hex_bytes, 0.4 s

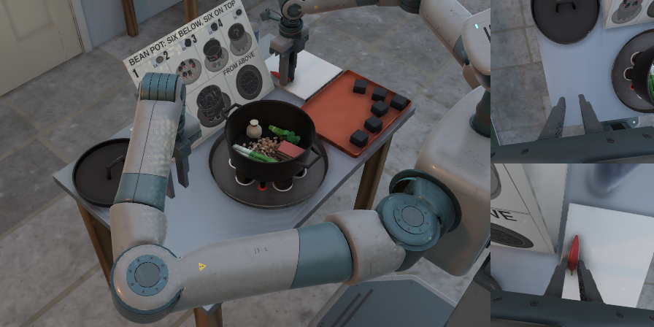R 130 1015 1281, 0 100 0, 66 0 75, 24. L -147 856 715, 0 100 1, 67 0 74, 29. Base. Camera 1040, 0 74 67, 100 0 0

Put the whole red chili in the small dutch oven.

8018017E4800800800D6E800800800800800800C50800800800
